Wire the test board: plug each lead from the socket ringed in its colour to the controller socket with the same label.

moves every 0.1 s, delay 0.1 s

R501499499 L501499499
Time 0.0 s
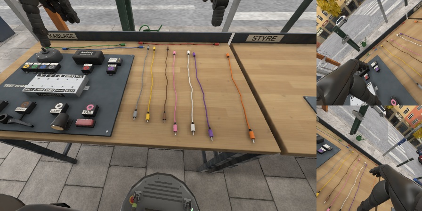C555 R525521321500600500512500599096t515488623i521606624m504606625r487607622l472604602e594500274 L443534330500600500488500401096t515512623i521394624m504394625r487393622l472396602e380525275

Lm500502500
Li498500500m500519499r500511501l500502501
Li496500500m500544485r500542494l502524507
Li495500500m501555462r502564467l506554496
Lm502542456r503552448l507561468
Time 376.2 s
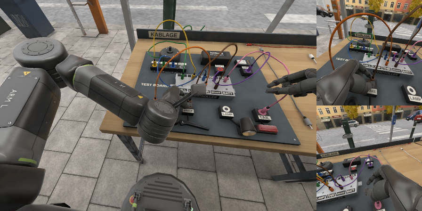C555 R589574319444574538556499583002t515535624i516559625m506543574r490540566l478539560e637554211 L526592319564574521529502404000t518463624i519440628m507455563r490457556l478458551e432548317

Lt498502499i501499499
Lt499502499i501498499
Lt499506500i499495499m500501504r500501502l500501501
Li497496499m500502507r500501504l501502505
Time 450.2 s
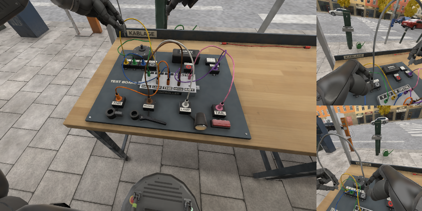C555 R507536371435575510515499599001t514536624i516558626m506545564r490543557l478542551e594515286 L465551375566574491486500401001t514464624i516442626m507455565r490458557l478459552e388535290

R475515530 L465525544501503500500t502486495i503514495m500500498
R484520520501500500500t502515495r499500499 L466525541501503501500i502515495
R492527510 L471528536501503501500t502486495
R498532504t501511496i500488496e498512506 L476528530
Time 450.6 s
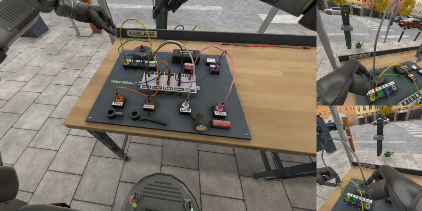C555 R497544383436576510514498599000t514537624i517558627m507545563r490543556l478542551e579521294 L451563393566574487481500402000t514464624i516442626m507455563r490457556l479459551e396542298

R501536500t502507498i500492498 L483528520501501500500
R501535499m500500501r500499501l501499501 L490524511
R500535498t502508498m500499502r500499502l501499502 L495514504
R501536498i501491497e502515504 L499504500500500501500t502490497i502511496
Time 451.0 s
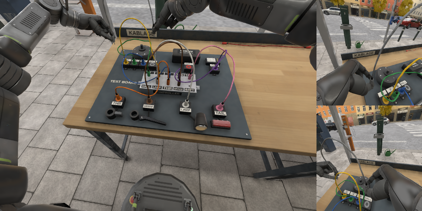C555 R496559383435575511514498599001t514536625i516559627m507545563r490542557l478541551e580526296 L444574400566574486480500402000t514464624i516442626m507455563r490457556l479459551e405548305

R502536498e501514504 Lt501494499i501508498m500500501
R502536498e500514504 Lt501493498r500501501l500500501
R501535499 Lm500501502r500501502
R500532499 Ll500501502
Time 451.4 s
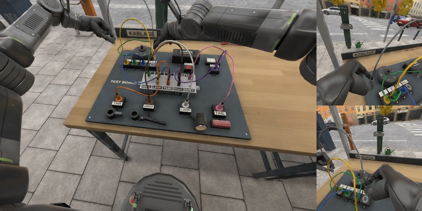C555 R497575383435576511514498599001t514535625i516558626m507544565r490542558l479541553e581531297 L444575401565574486479500402001t514464624i516442627m507455564r490457557l478459552e406548306

R500528498
R500521498
R497511497
R493503496
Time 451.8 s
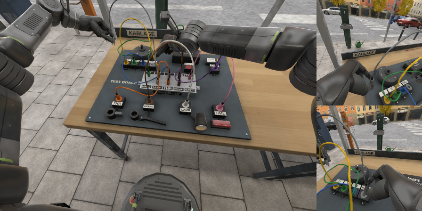C555 R496585383435576511514498599001t514535625i516558626m507544565r490542558l479541553e581537299 L444574401565574486480500402001t514464624i516441627m507456565r490458558l478460553e406548306

R491499495
R491499495e492497502
R494499496
hold
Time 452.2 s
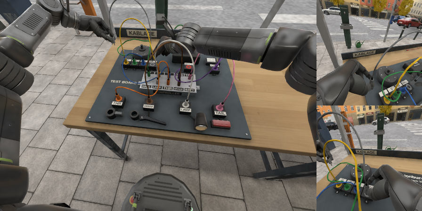C555 R493586382435576511514498599001t514535625i516558626m507544565r490542558l479541553e579537299 L444574401565574486480500402001t514464624i516441627m507456565r490458558l478460553e406548306

hold
L501498498
hold
R501498499
hold
L501498498
L502497498
hold
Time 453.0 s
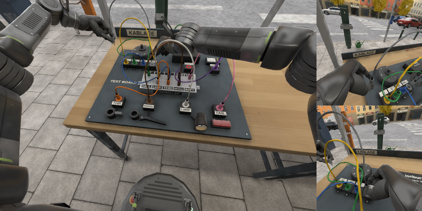C555 R492586382435576511514498599001t514535625i516558626m507544565r490542558l479541553e578536299 L444574401565574486480500402001t514464624i516441627m507456565r490458558l478460553e406548306

L501498498
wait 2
R501503497
R502506496
R502507497
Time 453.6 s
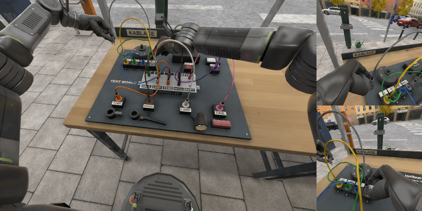C555 R492586382435576511514498599001t514535625i516558626m507544565r490542558l479541553e578537299 L444574401565574486480500402001t514464624i516441627m507456565r490458558l478460553e406548306

R502506498
R501506499
R501506499
hold
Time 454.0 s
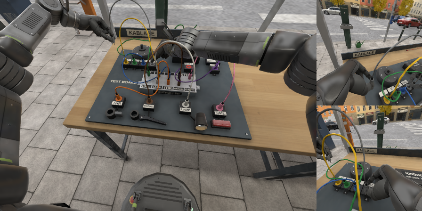C555 R493589381435576511514498599001t514535625i516558626m507544565r490542558l479541553e579539299 L444574401565574486480500402001t514464624i516441627m507456565r490458558l478460553e406548306

R500501498
Rt500511497m500500501
Rt500512496i501490497m500501500
Rt501513496i502488497m500501499r500501499l500501499
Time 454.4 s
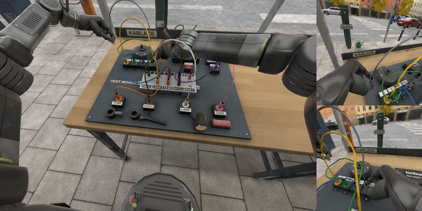C555 R493590381435575511514498599001t515535625i516558626m507544565r490542558l479541553e579539300 L444574401565574486480500402001t514464624i516441627m507456565r490458558l478460553e406548306

Rt501514495i502487496m500501498r500501498
Rt501515495i502485495
Ri502484494l500500499
Rm500500499
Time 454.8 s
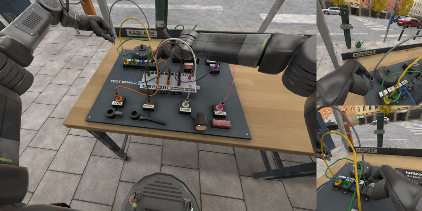C555 R493590381435575511514498599000t514536624i516558627m507545564r490543557l478542552e579539300 L444574401565574486480500402001t514464624i516441627m507456565r490458558l478460553e406548306

R501501498t502519493i503481493
R501502498t503522491i504479491
R502504499500499501500i504478491
R502505499
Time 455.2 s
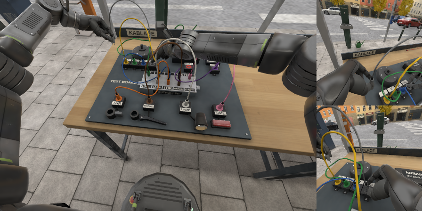C555 R493590381435575511514498599000t514537624i516558626m507545563r490543556l478541551e579539300 L444574401565574486480500402001t514464624i516441627m507456565r490458558l478460553e406548306

R502505499
R500506498
R500507498
hold
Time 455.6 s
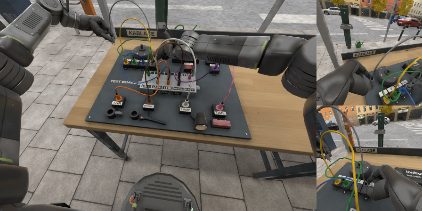C555 R493591382434575511513498599000t515537624i518558627m507545563r490543556l478541551e579541300 L444574401565574486480500402001t514464624i516441627m507456565r490458558l478460553e406548307

hold
Rt501519493i501479492
Rt501509497i500491497
Rt500499500i501500500
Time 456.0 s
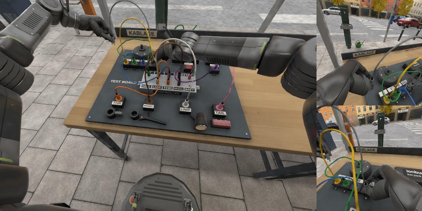C555 R493592382434575511513498599000t515537624i517558627m507545563r490543556l478541551e579541300 L444574401565574486480500402001t514464624i516441627m507456565r490458558l478460553e406548307

Ri502501500
Rt499498500i501501500
Rt500498500i501502500
Rt500496500i500504500
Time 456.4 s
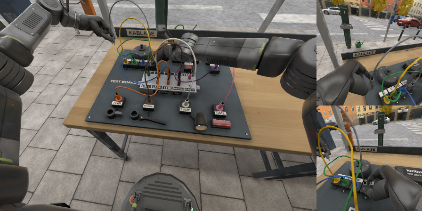C555 R493593381434575510513498599002t515535624i518560627m507545563r490543556l478541551e579541300 L444574401565574486480500402001t514464624i516441627m507456565r490458558l478460553e406548306

Rt500495500i498505499m500499505r500499502l500499501
Rt500497500i498502499m500499506r500498506l501498505
Ri498500499m500500506r500499505l501499504
Rt500499500m500501504r500499503l501499503
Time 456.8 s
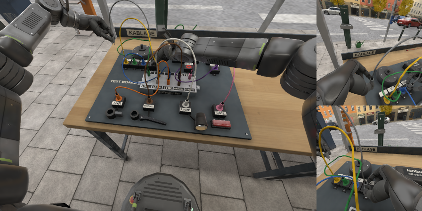C555 R493593381435575510513498599009t515531624i516564626m507544567r490542559l478540553e579541300 L444574401565574486480500402001t514464624i516441627m507456565r490458558l478460553e406548306

R500497499499500494500t500498500i499501500m500501503r500500502l500500502
R498494499497500485500r500500502
R496492499496500479500m499500502r500500502l500500502e467476503
R495493499496500477500r500500502e463479502
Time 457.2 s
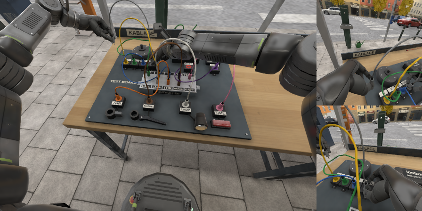C555 R493592381442581509513499599011t515529624i515565626m507545571r490541563l478540557e576538300 L444574401565574486480500402001t514464624i516441627m507456565r490458558l478460553e406548306

R496493500497500476500r500500502l501500502
R496494500496500477500m500499501
R498495500497500484500r500499501
R499496499m500499501r500499501l500500501
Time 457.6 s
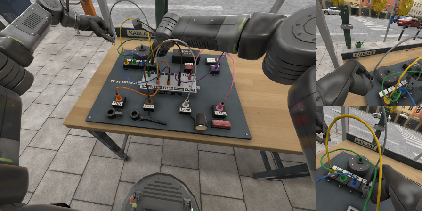C555 R492591382471596504513500599011t515529624i515565626m506545572r490541565l479539559e561531301 L444574401565574486480500402001t514464624i516441627m507456565r490458558l478460553e406548306

R502498499500500498500m500500501
Rm500500501
hold
R500499498
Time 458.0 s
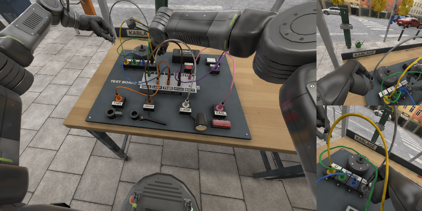C555 R492590382478597503512500599011t515529624i515565626m506544574r490540566l478539559e557531301 L444574401565574486480500402001t514464624i516441627m507456565r490458558l478460553e406548306

hold
R500499498e501507501
R499499499t500501500i500497499e499509502
R499499499t500505500i500493500e500509501
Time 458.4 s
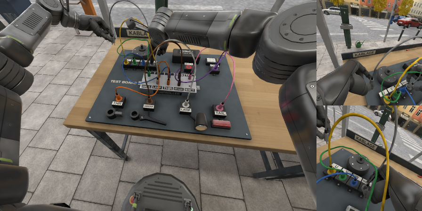C555 R492590382478597503512500599011t515529624i515565626m506544574r490540566l478539560e558532301 L444574401565574486480500402001t514464624i516441627m507456565r490458558l478460553e406548306

R500498499i500494500e499508502
R501498498t500504500i500495500e501507501
R501499498t500504500i501493500e500506501
Rt500504500i500498500e501508501
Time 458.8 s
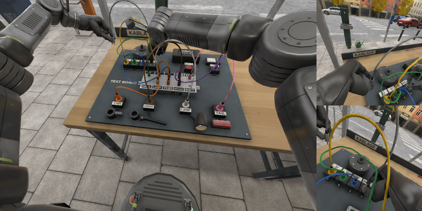C555 R491590382478597503512500599004t515533624i516560626m506544574r490540566l478539560e558534302 L444574401565574486480500402001t514464624i516441627m507456565r490458558l478460553e406548306

Rt501510497i502488496
R502501498500500502500t503525490i505473488m500500497r500500497l501500498e504510502
R502501499501500504500t505537481i508461478e508510501
R503502498t505538480i508460477m500500497r500500497l501500497e507509501
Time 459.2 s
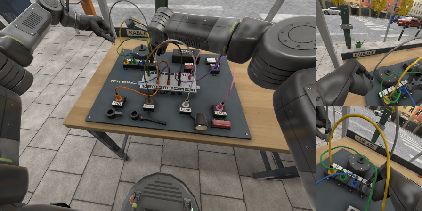C555 R491590381477597503512500599000t515535624i516558626m506544573r490540565l478539559e560536302 L444574401565574486480500402001t514464624i516441627m507456565r490458558l478460553e406548306

R502503498m500500497r500500497
R501506497m500500497l501500498
R501509497i508460476m500500497r500500497l501500498
R502512497m500500497l500500498
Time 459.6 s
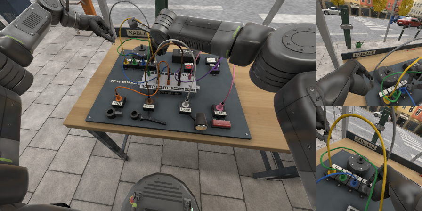C555 R492590382474596504512499599000t515537624i516557626m506544569r490540562l479539556e562538303 L444574401565574486480500402001t514464624i516441627m507456565r490458558l478460553e406548306

R502514497499500500500m500500497r500501497l500500498
R501514497
Rm500500497r500501497l500501498
R501513497
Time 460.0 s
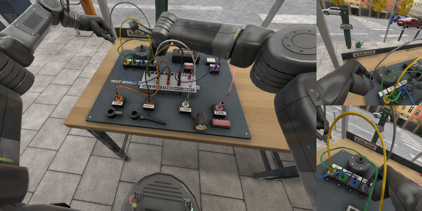C555 R492591382473596505512498599000t515537624i516558626m506544566r490541559l479540554e563539303 L444574401565574486480500402001t514464624i516441627m507456565r490458558l478460553e406548307

hold
Rm500501498r500501499l500501499
hold
hold
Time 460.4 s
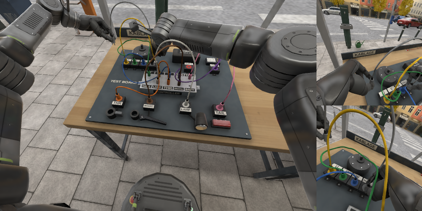C555 R492592382473596505512499599000t515538623i516558626m506544563r490541557l478541552e563539303 L444574401565574486480500402001t514464624i516441627m507456565r490458558l478460553e407548307

Rr499501499l500501499
R501508497
R501504498500500500500
R500501498
R500500498
R500499498
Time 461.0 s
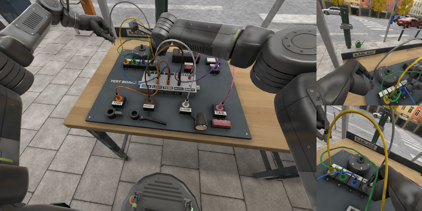C555 R492592382473596505512498599000t515537624i516558626m506545562r490542556l478542551e563539303 L444574401565574486480500402001t514464624i516441627m507456565r490458558l478460553e406548306

R500498498 L501498498
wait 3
Rr500501500
Rt505531485i507465481m500500502r500500501l501499501
Rt503515494i503482492m500499505r501497503l501497503
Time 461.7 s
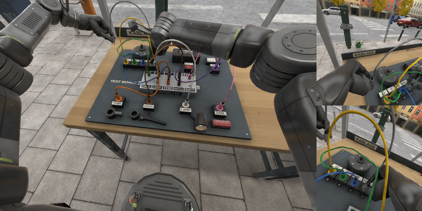C555 R492592381473596505512499599000t514537624i516558626m506545562r490543556l478542551e562539302 L444574401565574486480500402001t514464624i516441627m507456565r490458558l478460553e406548306

Rt501498500i500500498m500499507r500498506l501498507
Rt501494501i499505499m500499508r500498509l501498507
Rt501493501i499505499
Rt501494501m500499504r500500504
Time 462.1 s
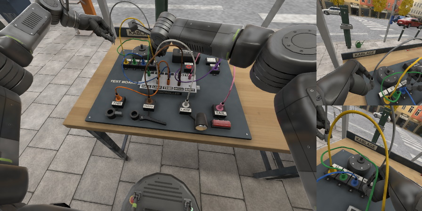C555 R491592381473596505512499599004t515534624i515561625m506544571r490540563l479539558e562539302 L444574400565574486480500402001t514464624i516441627m507456565r490458558l478460553e406548306

Rt500498500m500500502l500500501
Rt500499500m500500502
R505494499t500499500 L502490497
R509487498i500501500 L503478495500499500500
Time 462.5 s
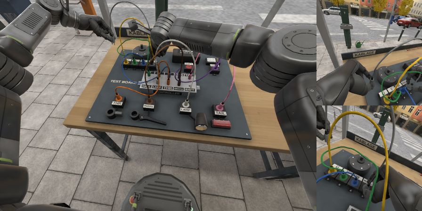C555 R491591381473596505512499599009t515530624i515564625m506544574r490540566l479539559e562539302 L444574401565574486480500402001t514464624i516441627m507456565r490458558l478460553e406548306

R516478497 L505464493e498482496
R521473496501499501500 L506458491500498500500e498478497
R529471498501498503500 L506451490
R535473501500496507500t500502500e533494492 L507450490501498500500
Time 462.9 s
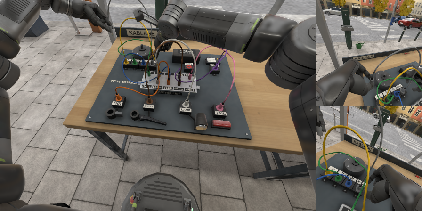C555 R498583381472596505512498599010t515529625i515564625m506544574r490540566l479539559e568535301 L445560398566574488482500402001t514464624i516441627m507456565r490458558l478460553e404542304

R541480507500492512500t500505500i500497501 L510452487501497500500
R545486511500488516500 L513457482500496500500
R547493515499487519500i500496500 L519467474500494500500
R547496516499486520500t500507498i501493498m500500499 L525476466501492500500e473486476
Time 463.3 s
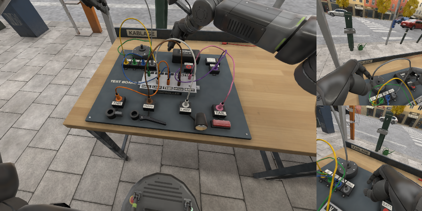C555 R514575384455589500499499600005t515533625i515562626m506544574r490540566l479539559e584537298 L450541393566574491486500401001t514464624i516441627m507456565r490458558l478460553e401533301

R541499515499487518500t500501500i500498500m499500500 L529487458501490500500m500500501
R534499513498489515500m499500500 L533493452501489500500t501491497i502510496
R521499508499492511500m500500501 L538497448500488500500t501489497i502512496m500499499r500500499l500499499
R509500502 L539499448500487500500t501488496i502512496r500499498
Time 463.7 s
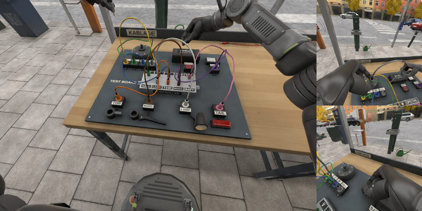C555 R529574391436576489483500599001t515535624i516560626m506544574r490540566l479539559e588550297 L462536376566575503501502400001t514464624i516442626m507456566r490458558l478460553e389528289

L541500446500487500500t502486496i502513496m500499498l500499498
L540500447501488500500t502485495i502515495e501479489
Rm500500499 L537502451500489500500m500500499e506479495
L532506458500490500500
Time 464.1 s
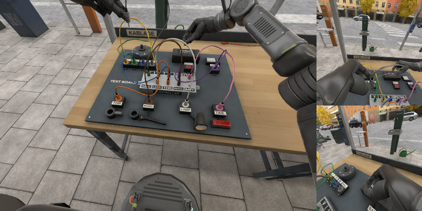C555 R530574391434574488481499598002t515535625i516560626m506544575r490540566l479539559e587552298 L477537356565575516519504402000t513464624i516442626m507455564r490457556l478458551e386522282

L524514469500492500500t502486495
L517522478500494500500
L509528488t502490497i502511497r499500499
L504532494t502494498i501507498r499500500
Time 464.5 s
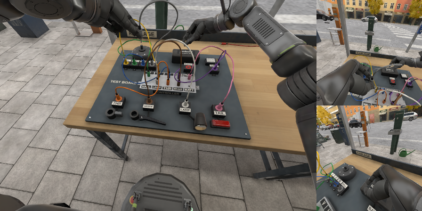C555 R530575391434574488481500598002t515535624i516560626m506544574r490540566l479539559e586552298 L486544345562575523530504405000t513464624i516442626m507455563r490457556l478458551e389518283

R500498498 L501535498t502493498m500501501r500501501l501500501e499512506
L500536499i501508497m500501502r500501502l501501502e499513506
L500535499e499513506
L500535499
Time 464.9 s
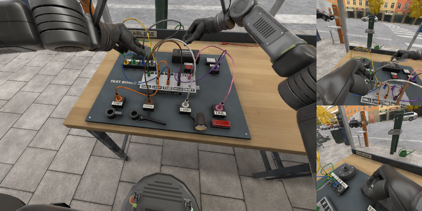C555 R530574391434574488481500598002t515535624i516560626m506544574r490540566l479539559e586552298 L487559345562575522530504405001t514465624i516442626m507456565r490458558l478459552e389522286

L500535499
L501536499
L501534498
L501533498e502514508
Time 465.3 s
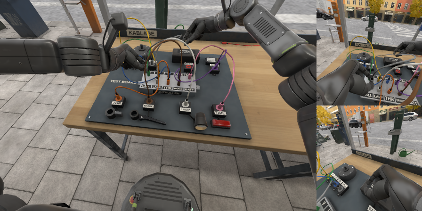C555 R530574391434574488481499598002t515535624i516560626m506544574r490540566l479539559e587552298 L487574344562575522530504405001t514465624i516442626m507456565r490458558l478459553e388529289

L500528499
L500524499
L499516501
L498506506
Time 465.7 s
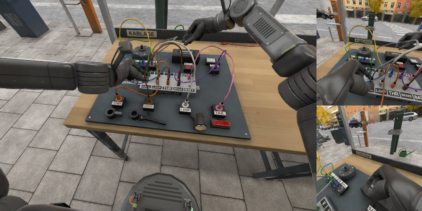C555 R530574391434574488481499598002t515535624i516560626m506544574r490540566l479539559e587552298 L487585345563575522530504405001t514465624i516442626m507456565r490458558l478459553e389535292

L497501510
L496499512
L496498511
L496498511
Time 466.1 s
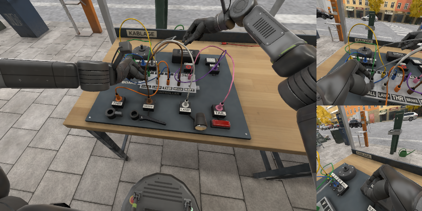C555 R530574391434574488481499598002t515535624i516560626m506544574r490540566l479539559e587552298 L485587349562575522530504405001t514465624i516442626m507456565r490458558l478459553e389536292

L499498504
L501498497
L503497490e503497501
L504497489e503494501
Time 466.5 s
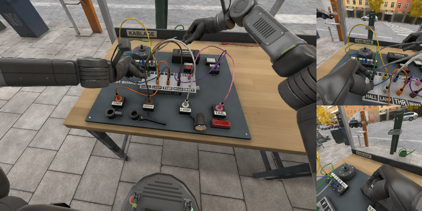C555 R530574391434574488481500598002t515535624i516560626m506544574r490540566l479539559e587552298 L485586350563575522530504405001t514465624i516442626m507456565r490458558l478459553e388537291

L504498492e501497501
hold
L500499498
L500499499
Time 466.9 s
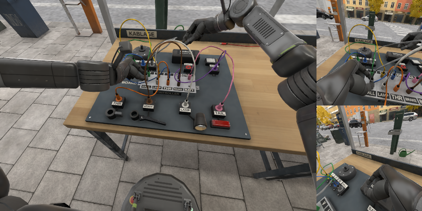C555 R530575391434574488481499598002t515535624i516560626m506544574r490540566l479539559e586552298 L486586348563575522530504405001t514465624i516442626m507456565r490458558l478459553e389536292

hold
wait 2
R501498498
hold
hold
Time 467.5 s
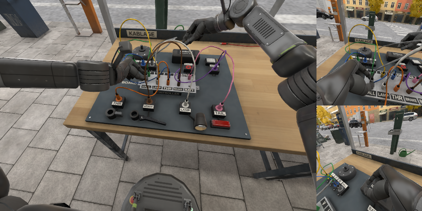C555 R530575391434574488481500598002t515535624i516560626m506544574r490540566l479539559e587552298 L486586348562575522530504405001t514465624i516442626m507456565r490458558l478459553e389536292

hold
L500500499
L501500499
L501502499
L501504499
L500506499
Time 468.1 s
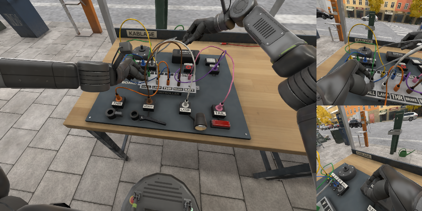C555 R530575391434574488481499598002t515535624i516560626m506544574r490540566l479539559e587552298 L486587348562575522530504405001t514465624i516442626m507456565r490458558l478459553e389536292

L500505499
L500503499
hold
Lt501491498
